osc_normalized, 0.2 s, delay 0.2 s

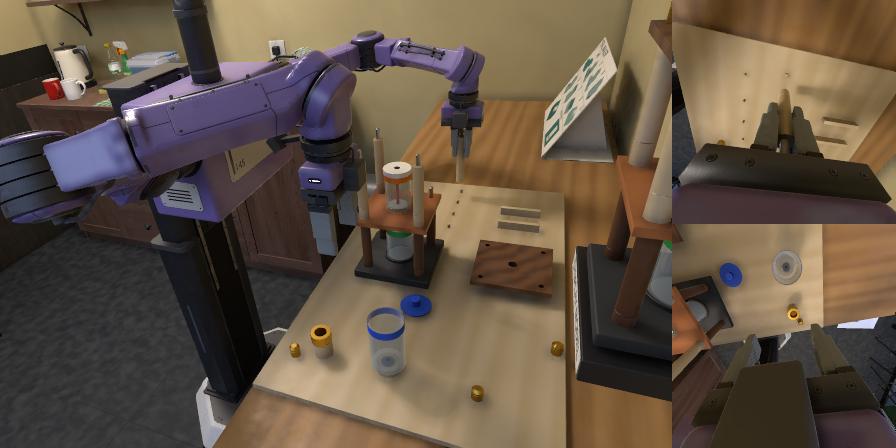R 445 -267 265, 0 0 -100, 0 -100 0, 70. L 527 318 146, 0 0 -100, 100 2 0, 19. Base. Camera 696 -769 627, -38 76 -53, 92 39 -10

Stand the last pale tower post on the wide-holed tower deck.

[0.000, 0.000, 0.000, 0.000, 0.000, 0.000, -0.50, -0.021, -0.298, 0.183, 0.005, -0.003, -0.013, 1.00, 0.000, 0.000, 0.000]
